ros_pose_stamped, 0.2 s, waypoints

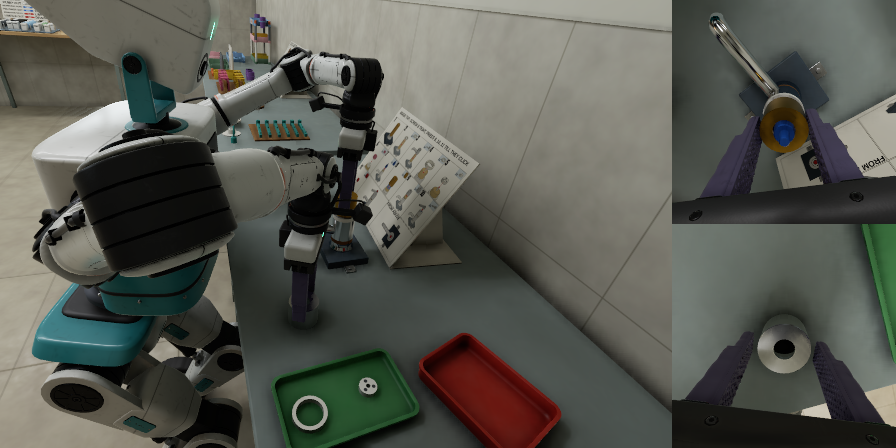R 342 -156 49, 0 0 -100, -20 -98 0, 66. L 428 61 149, 0 0 -100, 22 98 0, 49. Base. Camera 329 -649 530, 10 84 -53, 99 -6 9
right_pose: {position: {x: 0.3419, y: -0.1561, z: 0.0489}, orientation: {x: -0.995, y: 0.103, z: 0.001, w: 0.001}}
right_gripper: {position: 0.0665}
left_pose: {position: {x: 0.4279, y: 0.0613, z: 0.1487}, orientation: {x: -0.110, y: -0.994, z: 0.001, w: 0.002}}
left_gripper: {position: 0.0486}
base: {forward: 0.0000, left: 0.0000, turn_left: 0.000}

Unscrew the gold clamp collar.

right_pose: {position: {x: 0.3419, y: -0.1561, z: 0.0699}, orientation: {x: -0.995, y: 0.103, z: 0.002, w: 0.001}}
left_pose: {position: {x: 0.4280, y: 0.0615, z: 0.1496}, orientation: {x: 0.142, y: -0.990, z: 0.001, w: 0.002}}
left_gripper: {position: 0.0386}
